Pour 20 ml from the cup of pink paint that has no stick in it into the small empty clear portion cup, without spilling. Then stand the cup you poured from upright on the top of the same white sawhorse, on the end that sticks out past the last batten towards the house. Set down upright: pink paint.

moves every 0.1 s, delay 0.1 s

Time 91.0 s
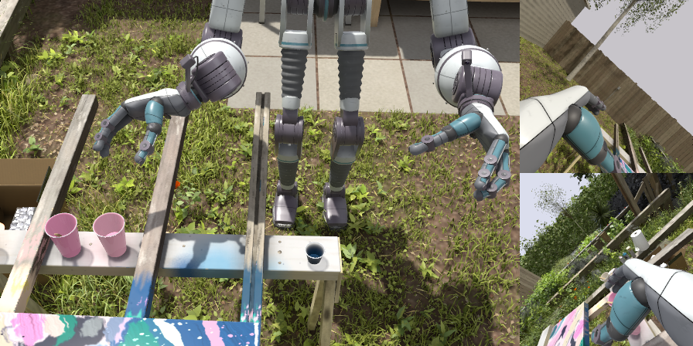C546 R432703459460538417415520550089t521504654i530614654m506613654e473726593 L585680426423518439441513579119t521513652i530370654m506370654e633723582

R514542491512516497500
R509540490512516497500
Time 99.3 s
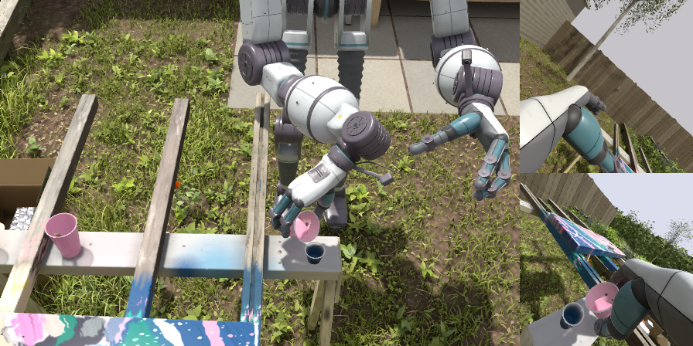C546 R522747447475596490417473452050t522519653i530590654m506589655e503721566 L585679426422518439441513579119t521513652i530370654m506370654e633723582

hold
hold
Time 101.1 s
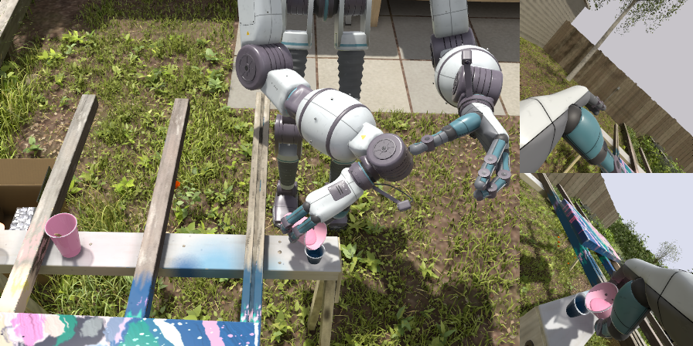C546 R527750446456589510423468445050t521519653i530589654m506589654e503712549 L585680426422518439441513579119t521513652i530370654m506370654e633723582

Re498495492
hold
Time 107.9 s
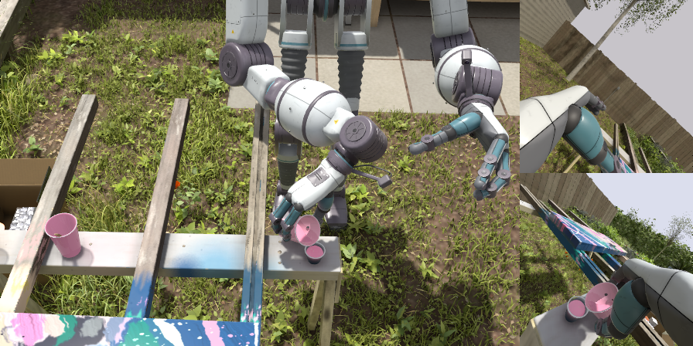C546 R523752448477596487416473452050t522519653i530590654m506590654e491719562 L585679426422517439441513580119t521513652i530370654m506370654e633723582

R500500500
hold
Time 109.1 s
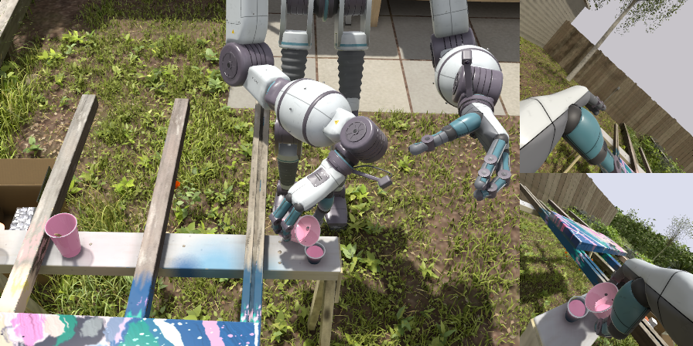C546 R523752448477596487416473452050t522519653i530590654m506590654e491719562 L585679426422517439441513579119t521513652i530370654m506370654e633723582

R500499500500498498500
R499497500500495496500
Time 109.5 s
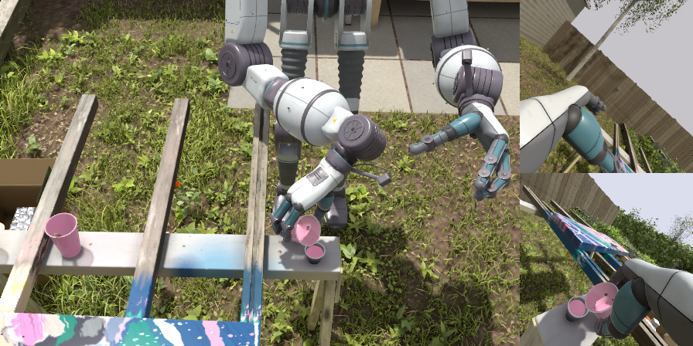C546 R523751448479597487417475450050t522519653i530590654m506590654e489719563 L585680426422517439441513580119t521513652i530370654m506370654e633723582

R497492501498485489500
R497492501498484488500
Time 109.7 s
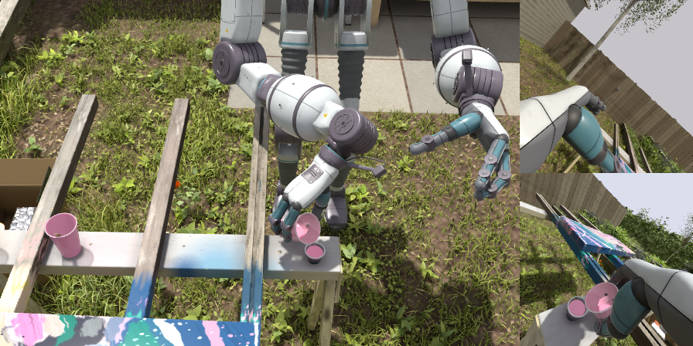C546 R523750448486598484420480443050t522519653i530590654m506590654e484720566 L585680426422517439441513580119t521513652i530370654m506370654e633723582

R496492500498483487500
R496493500498483487500
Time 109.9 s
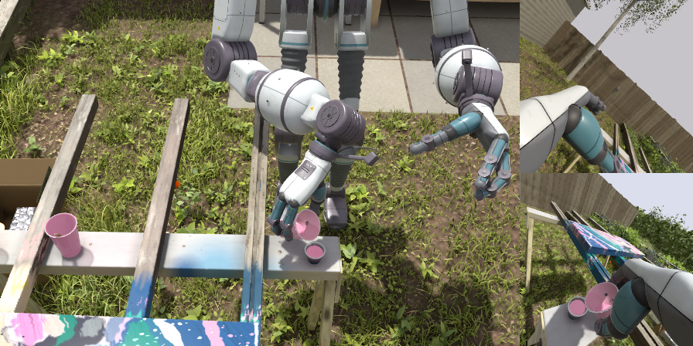C546 R523749448496598482426485435050t522519653i530590654m506590654e478720569 L585679426422517439441513580119t521513652i530370654m506370654e633723582

R495493499498483487500
R496494499498483487500
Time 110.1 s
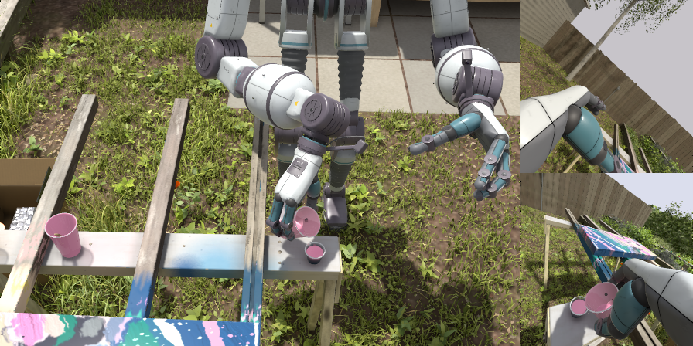C546 R523747448506598481433490427050t522519653i530590654m506590654e472720572 L585680426422517439441513580119t521513652i530370654m506370654e633723582

R495494499498484487500e465494511
R495494498498484487500
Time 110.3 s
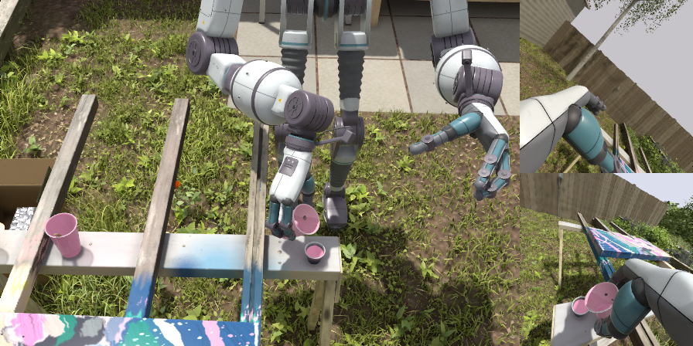C546 R522746448517597481441495419050t522519653i530590654m506590654e465720575 L585679426422517439441513580119t521513652i530370654m506370654e633723582

R495496498499483487500
R495496498499483487500
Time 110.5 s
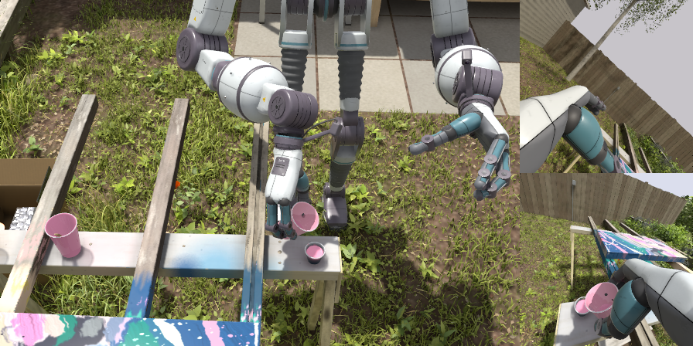C546 R522745448527595483450498413050t522519653i530590654m506590654e459718577 L585680426422517439441513580119t521513652i530370654m506370654e633723582

R495497498498483486500
R495498498498483486500
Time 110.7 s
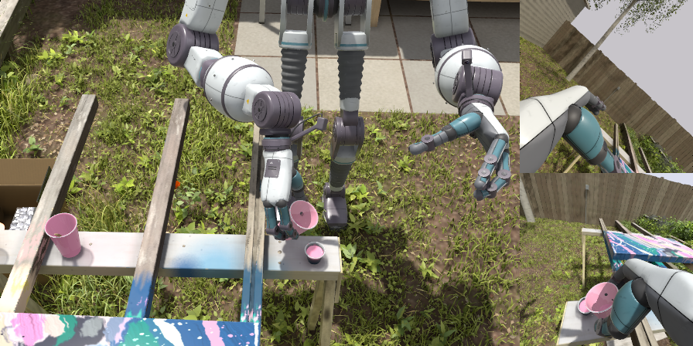C546 R522744448537592486461502408050t522519653i530590654m506590654e452716578 L585679426422517439441513580119t521513652i530370654m506370654e633723582

R495498497498484486500
R495498496498484487500
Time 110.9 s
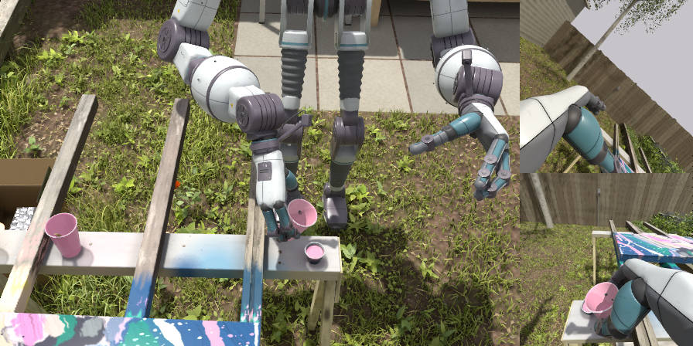C546 R521743447546588490472503404050t522519653i530590654m506590654e446714579 L585679426422517439441513580119t521513652i530370654m506370654e633723582

R495500496498483487500
R494501496498483487500
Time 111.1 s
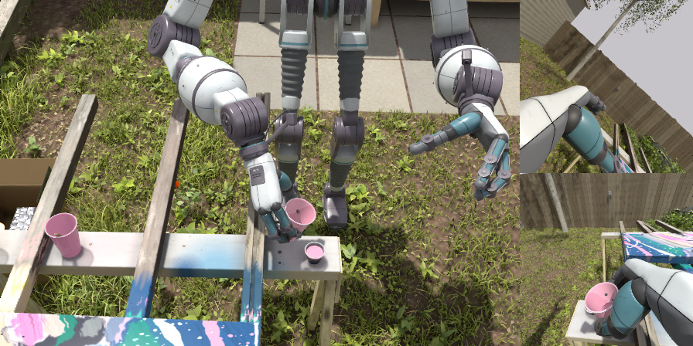C546 R521743447555584494483504402050t522519653i530590654m506590654e440711578 L585679426422517439441513579119t521513652i530370654m506370654e633723582

R493502496499484487500
R493504496499484487500
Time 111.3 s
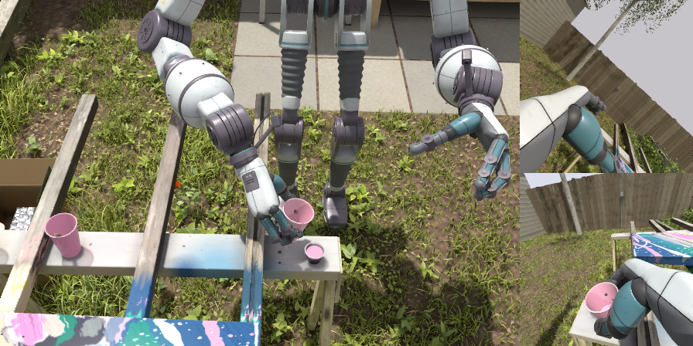C546 R520743447562579500496504400050t522519653i530590654m506590654e435707576 L585679426422517439441513579119t521513652i530370654m506370654e633723582

R493512495499485488500
R493519494499488490500
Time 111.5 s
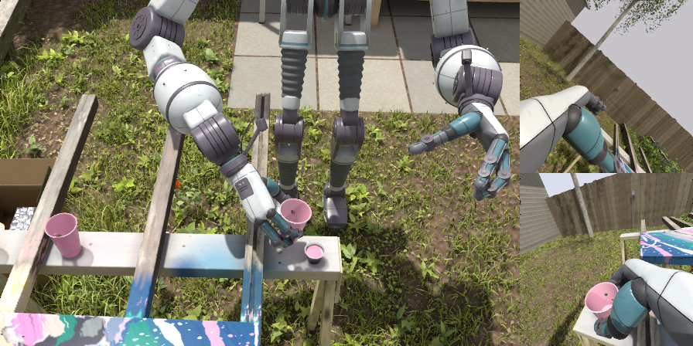C546 R519743446568573507507503400050t522519653i530590654m506590654e431703573 L585679426422518439441513579119t521513652i530370654m506370654e633723582

R496525496499493493500
R497524498
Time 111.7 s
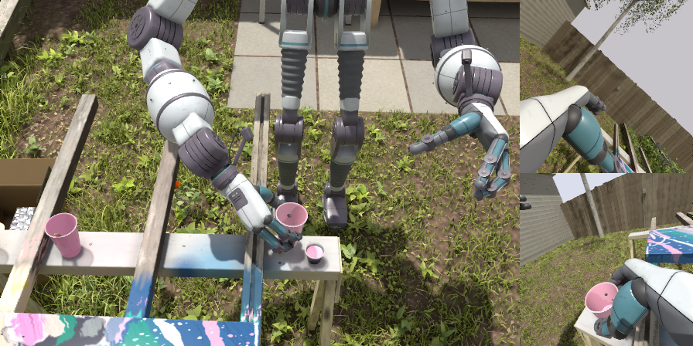C546 R518747446572568513516501401050t522519653i530590654m506590654e432703571 L585680426422518439441513579119t521513652i530370654m506370654e633723582

R499519500
R500510500
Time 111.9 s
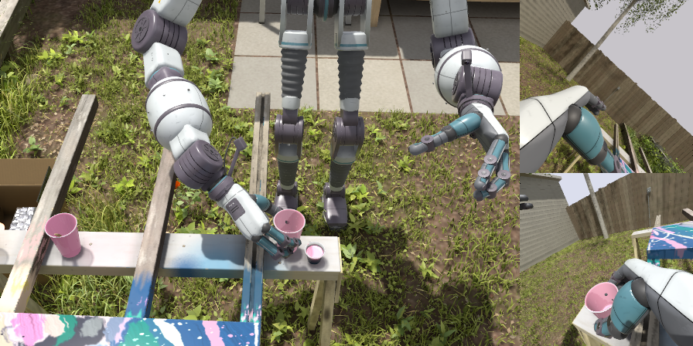C546 R518752445574566514519500402050t522519653i530590654m506590654e434704570 L585680426422518439441513579119t521513652i530370654m506370654e633723582

R500504499
hold
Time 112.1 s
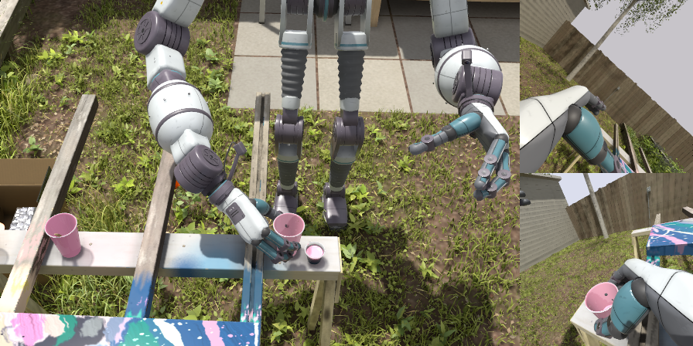C546 R518754445574566514519500402050t522519653i530590654m506590654e435705570 L585679426422517439441513579119t521513652i530370654m506370654e633723582

hold
hold
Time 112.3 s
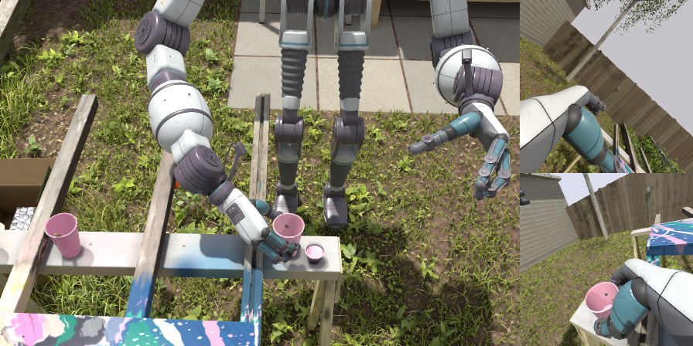C546 R518754445574566514518500402050t522519654i530589654m506589654e436705570 L585679426422517439441513579119t521513652i530370654m506370654e633723582

hold
hold
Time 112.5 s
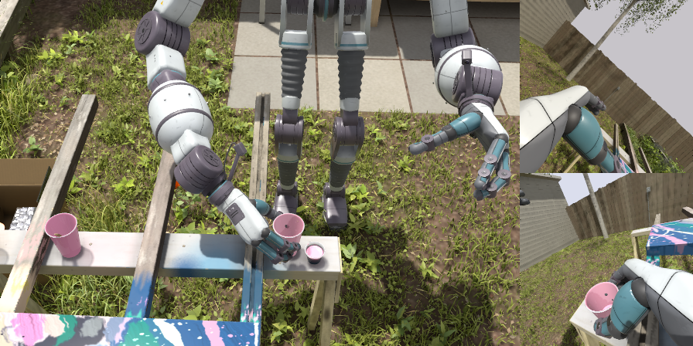C546 R518754445574566514518500402050t522519654i530589654m506589654e436705570 L585679426422517439441513579119t521513652i530370654m506370654e633723582

hold
hold
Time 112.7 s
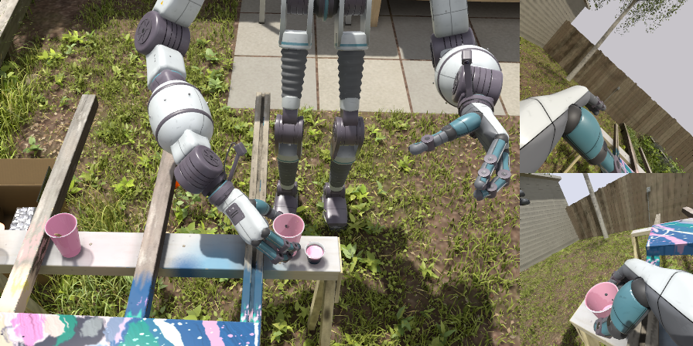C546 R518754445574566514518500402050t522519654i530589654m506589654e436705570 L585679426422517439441513579119t521513652i530370654m506370654e633723582

hold
Rt498508499
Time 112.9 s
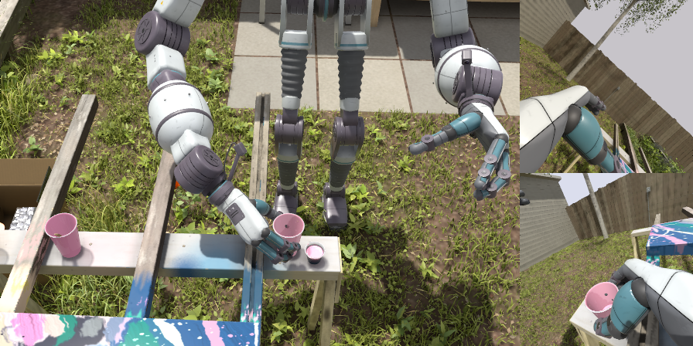C546 R518754445574566514518500402050t522519654i530589654m506589654e436705570 L585679426422517439441513579119t521513652i530370654m506370654e633723582

hold
hold
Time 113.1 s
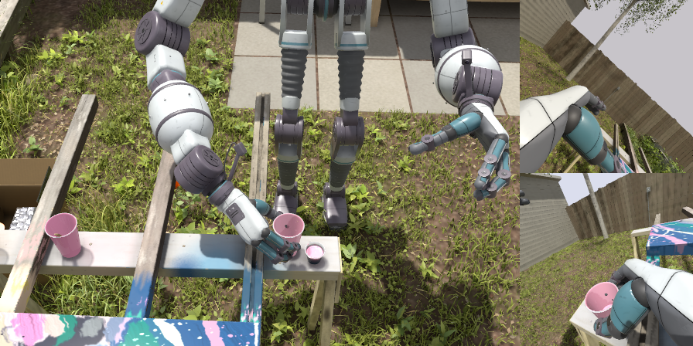C546 R518754445574566514518500402050t522519654i530589654m506589654e436705570 L585679426422517439441513579119t521513652i530370654m506370654e633723582

Rt499506500i500497500
Rt500502500i500499500m500499500
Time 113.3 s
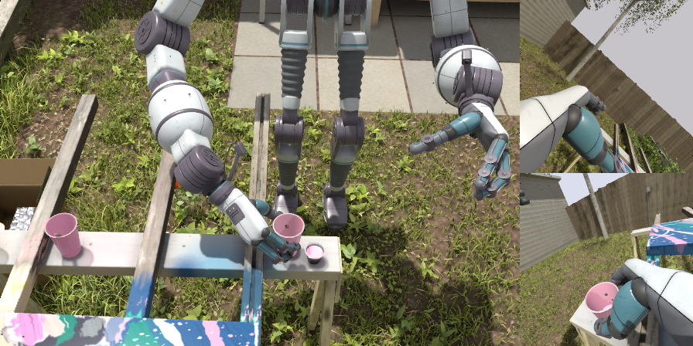C546 R518754445574566514518500402050t522519653i530589654m506590654e436705570 L585679426422517439441513579119t521513652i530370654m506370654e633723582

Rt500499500i500501500m500501500
hold
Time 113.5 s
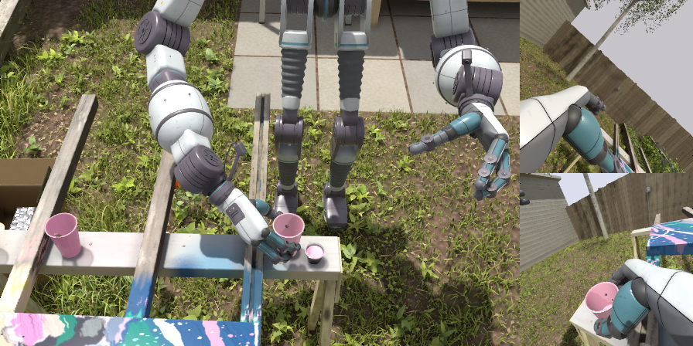C546 R518754445574566514518500402051t522518654i530590655m506590654e436705570 L585679426422517439441513579119t521513652i530370654m506370654e633723582

Rt500499500i500501500m500501500
Rt500499500i500501500m500501500
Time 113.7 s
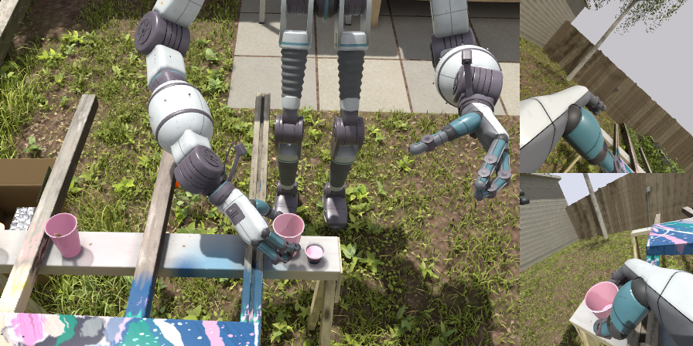C546 R518754445574566514518500402053t522517654i530591655m506590654e436705570 L585680426422518439441513579119t521513652i530370654m506370654e633723582

Rt500497500i500503500m500503500
Rt500494500i500509500m500509500
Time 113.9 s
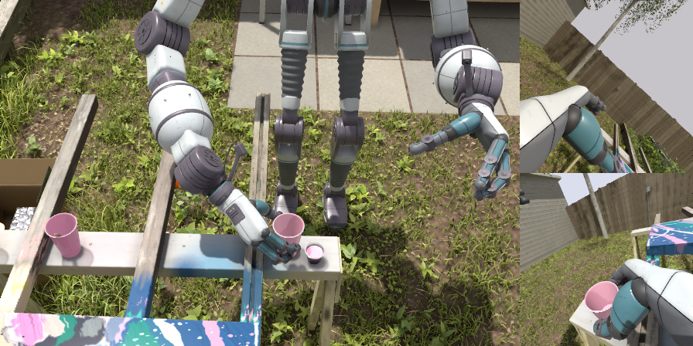C546 R518754445574566514518500402054t522517654i530591655m506591654e436705570 L585679426422517439441513579119t521513652i530370654m506370654e633723582

Rt499494500i500511500m500511500
Rt499497500
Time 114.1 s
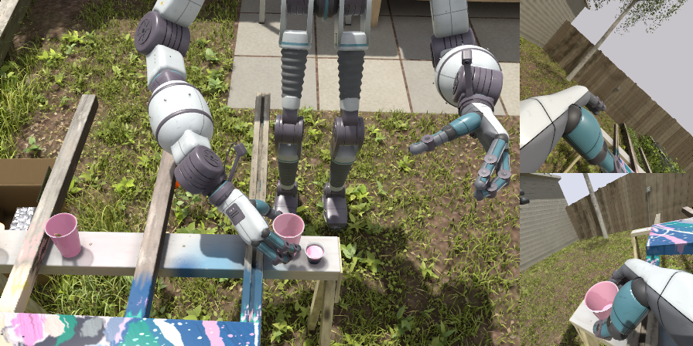C546 R518754445574566514518500402060t522514654i530595655m506594654e436705570 L585679426422517439441513579119t521513652i530370654m506370654e633723582

Rt499500500
Rt500502500
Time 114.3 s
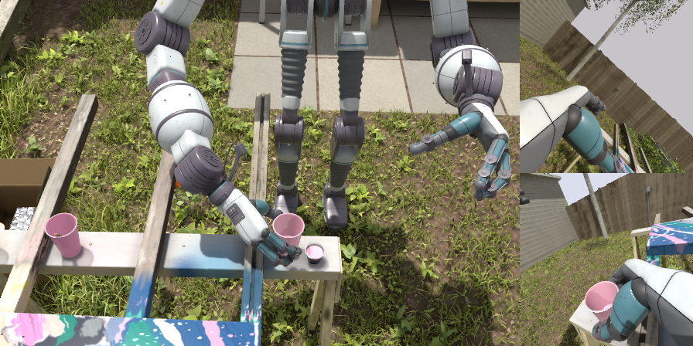C546 R518754445574566514518500402070t522511654i530602655m506602654e436705570 L585679426422517439441513579119t521513652i530370654m506370654e633723582

R499499500
R495495500
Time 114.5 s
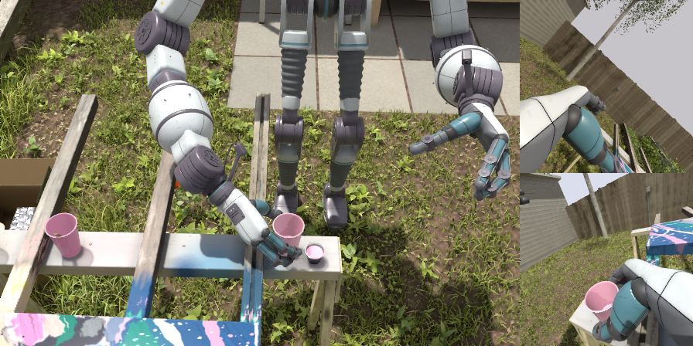C546 R518754445574566514518500402070t521512654i530603655m506603654e436705570 L585679426422517439441513579119t521513652i530370654m506370654e633723582

R489489498
R479479496
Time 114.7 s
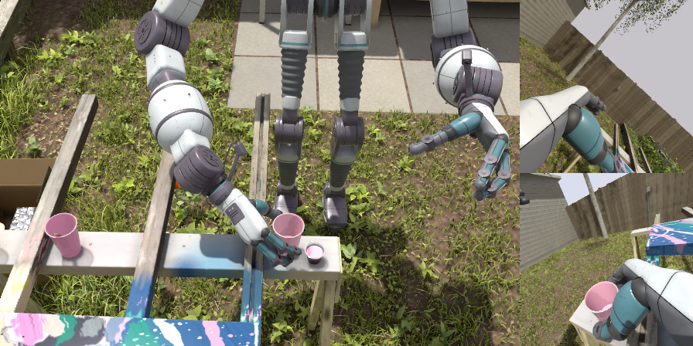C546 R517754445574566514518500402069t522513654i530603655m506603654e435705570 L585679426422517439441513579119t521513652i530370654m506370654e633723582

R471470494
R466462494
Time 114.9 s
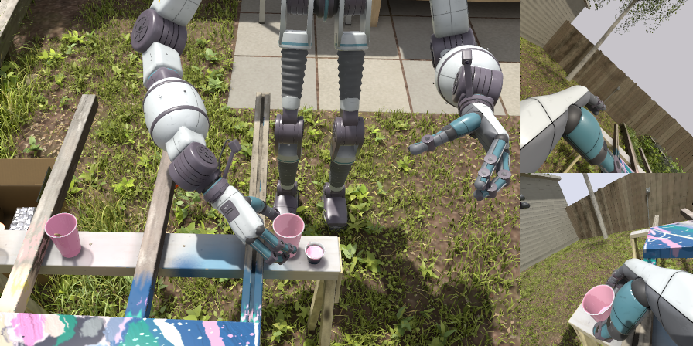C546 R514750444574566514518500402069t522513654i530603655m506603654e433703570 L585679426422517439441513580119t521513652i530370654m506370654e633723582

R467460494
R468459495e476479496
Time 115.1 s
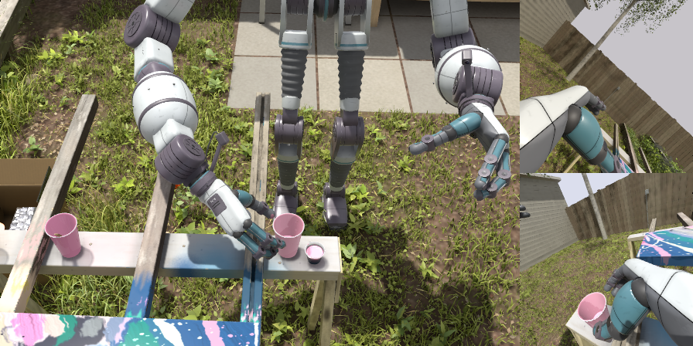C546 R507743443574566514518500402069t522513654i530603655m506603654e428700570 L585679426422517439441513579119t521513652i530370654m506370654e633723582

R472461495
R479469496
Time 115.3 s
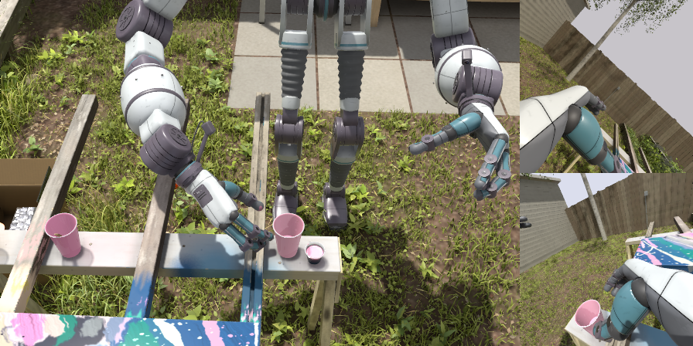C546 R500735442573567514518500402069t522513654i530603655m506603654e424696570 L585679426422517439441513579119t521513652i530370654m506370654e633723582

R487481498
R494491499
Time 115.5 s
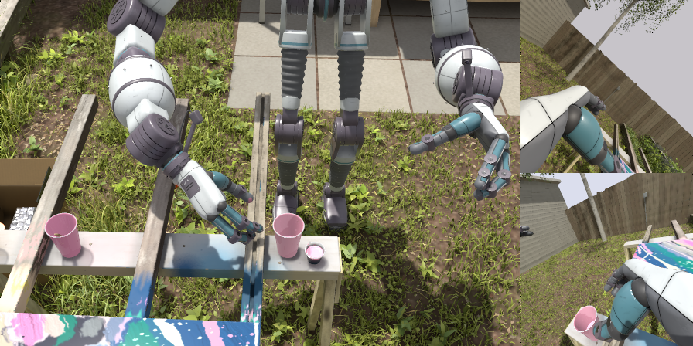C546 R495728441573567514518500402069t522513654i530603655m506603654e420692569 L585679426422517439441513579119t521513652i530370654m506370654e633723582

hold
hold
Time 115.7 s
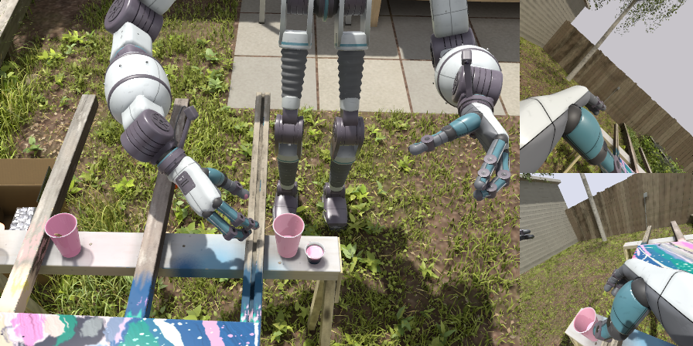C546 R494725441573566514518500402069t522513654i530603655m506603654e419692569 L585680426422517439441513580119t521513652i530370654m506370654e633723582

R500500500
hold
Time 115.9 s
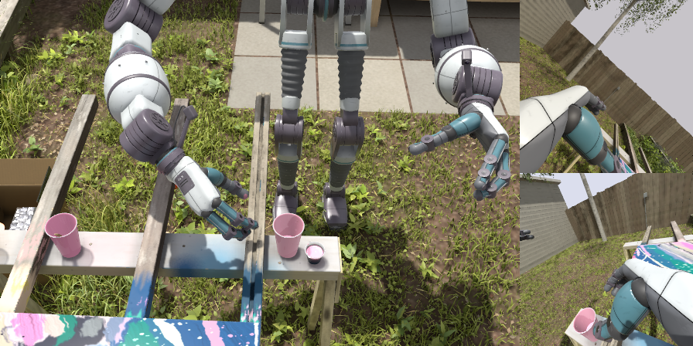C546 R494725441574566514518500402069t522513654i530603655m506603654e419692569 L585680426422518439441513580119t521513652i530370654m506370654e633723582

hold
hold
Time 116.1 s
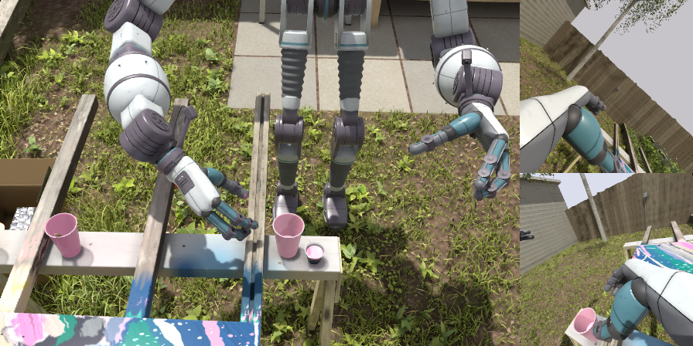C546 R494725441574566514518500402069t522513654i530603655m506603654e419692569 L585679426422517439441513579119t521513652i530370654m506370654e633723582

hold
hold
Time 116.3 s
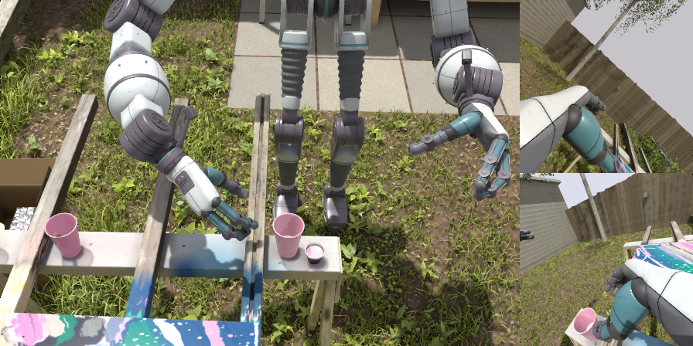C546 R494725441574566514518500402069t522513654i530603655m506603654e419692569 L585679426422517439441513579119t521513652i530370654m506370654e633723582

hold
hold
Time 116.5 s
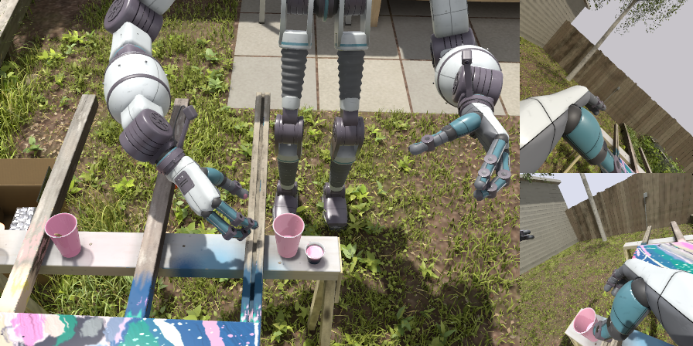C546 R494725441574566514518500402069t522513654i530603655m506603654e419692569 L585679426422517439441513579119t521513652i530370654m506370654e633723582

hold
hold
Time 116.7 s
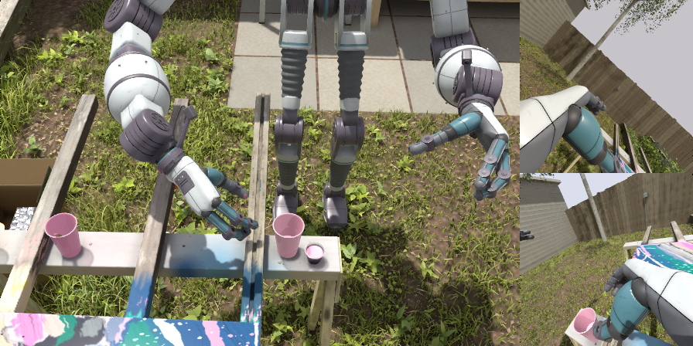C546 R494725441574566514518500402069t522513654i530603655m506603654e419692569 L585679426422517439441513579119t521513652i530370654m506370654e633723582

hold
hold
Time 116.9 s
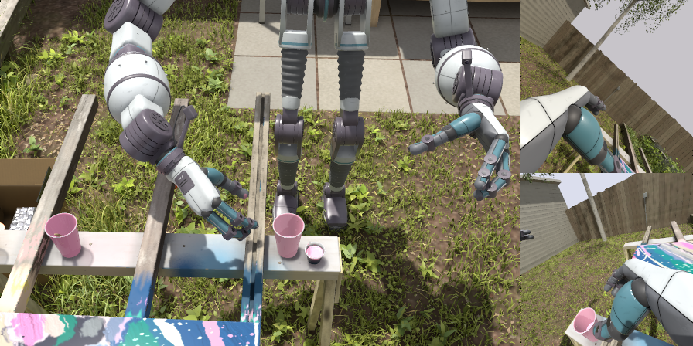C546 R494725441574566514518500402069t522513654i530603655m506603654e419692569 L585679426422517439441513579119t521513652i530370654m506370654e633723582

hold
hold
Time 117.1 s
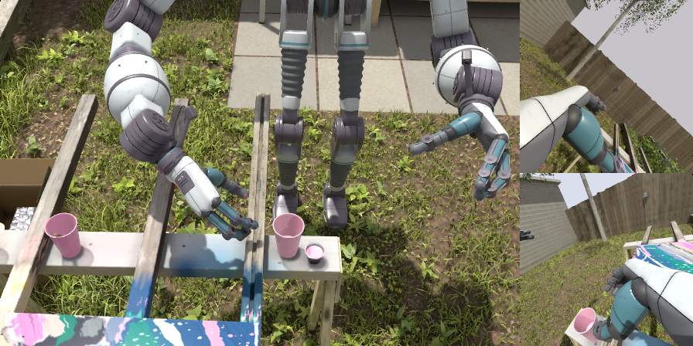C546 R494725441574566514518500402069t522513654i530603655m506603654e419692569 L585679426422517439441513579119t521513652i530370654m506370654e633723582

hold
hold
